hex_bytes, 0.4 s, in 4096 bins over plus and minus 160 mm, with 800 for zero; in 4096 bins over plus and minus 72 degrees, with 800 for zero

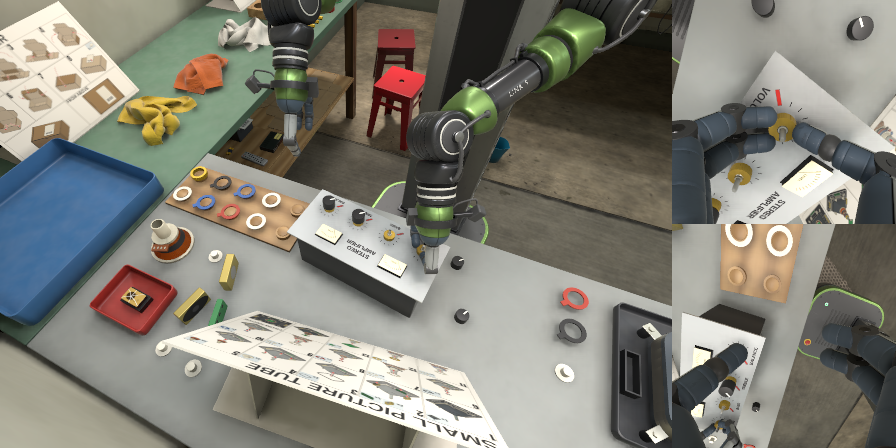R -90 477 556, 0 100 0, 13 0 99, 60, tips 0 -39 138, 12 38 139, -12 37 139. L 143 584 349, 1 100 3, 0 3 -100, 12, tips 0 15 128, 12 -14 131, -12 -13 130. Base. Camera 703, -3 81 58, 100 4 0

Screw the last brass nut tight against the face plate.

8008008008008008008618008008008008008008008008007FE8048017FC7FDA37FFF80080080080080080080080E7F5800800800
